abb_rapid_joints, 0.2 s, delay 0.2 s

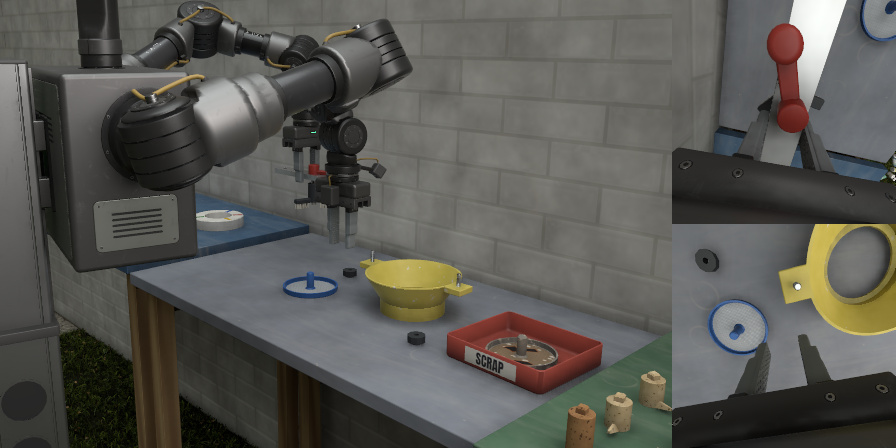R joints 107 -8 -111 85 -68 19 -12, 499 36 126, -1 -1 -100, 26 -97 0, 34. L joints 121 33 -132 85 -69 28 62, 586 356 197, 0 0 -100, -97 -25 0, 35. Torso joints 696. Base. Camera -201 -1178 508, 48 84 -24, 87 -49 0
T_ROB_R: MoveAbsJ [107.3,-7.6,-111.5,85.0,-68.0,19.4,-11.8], vmax, fine, tool0;
T_ROB_R: g_MoveTo 34.4;
T_ROB_L: MoveAbsJ [121.1,33.0,-131.7,85.0,-68.7,27.6,62.5], vmax, fine, tool0;
T_ROB_L: g_MoveTo 35.5;
Set_torso [696.3];
Set_base [0.0,0.0,0.0];

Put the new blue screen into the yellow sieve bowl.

T_ROB_R: MoveAbsJ [105.0,-19.8,-111.7,73.9,-67.8,21.0,-9.9], vmax, fine, tool0;
T_ROB_L: MoveAbsJ [121.2,33.0,-131.6,85.1,-68.7,27.7,62.5], vmax, fine, tool0;
T_ROB_L: g_MoveTo 26.5;
